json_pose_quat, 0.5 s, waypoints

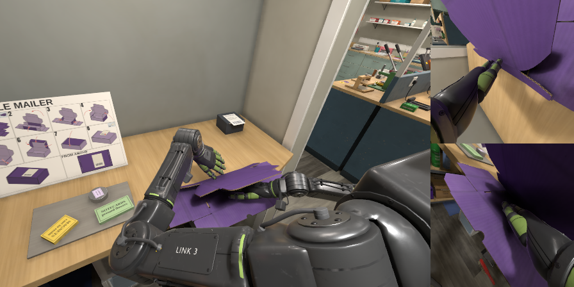R 387 58 832, 8 21 -98, 79 58 18, 30, tips 56 104 74, 26 144 97, 5 154 101, -17 145 97, -40 123 85. L 544 193 932, 61 13 -78, 21 92 32, 30, tips 55 -104 75, 27 -143 97, 4 -154 102, -18 -145 97, -39 -121 88. Base. Camera 8 404 1454, 73 -37 -58, -39 -91 10
{"right": {"position": [0.387, 0.058, 0.832], "rotation": [0.012, -0.445, -0.889, -0.110], "gripper": 0.030, "thumb": [0.056, 0.104, 0.074], "index": [0.026, 0.144, 0.097], "middle": [0.005, 0.154, 0.101], "ring": [-0.017, 0.145, 0.097], "little": [-0.040, 0.123, 0.085]}, "left": {"position": [0.544, 0.193, 0.932], "rotation": [0.309, 0.154, 0.931, 0.121], "gripper": 0.030, "thumb": [0.055, -0.104, 0.075], "index": [0.027, -0.143, 0.097], "middle": [0.004, -0.154, 0.102], "ring": [-0.018, -0.145, 0.097], "little": [-0.039, -0.121, 0.088]}, "base": [0.000, 0.000, 0.000]}

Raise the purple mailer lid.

{"right": {"position": [0.380, 0.055, 0.816], "rotation": [0.035, -0.446, -0.891, -0.075], "gripper": 0.015, "middle": [0.006, 0.137, 0.116], "ring": [-0.017, 0.132, 0.110], "little": [-0.040, 0.122, 0.086]}, "left": {"position": [0.540, 0.192, 0.929], "rotation": [0.313, 0.165, 0.926, 0.133], "gripper": 0.032, "thumb": [0.062, -0.101, 0.074], "index": [0.026, -0.144, 0.096], "middle": [0.005, -0.154, 0.102], "ring": [-0.018, -0.146, 0.097], "little": [-0.040, -0.122, 0.086]}}
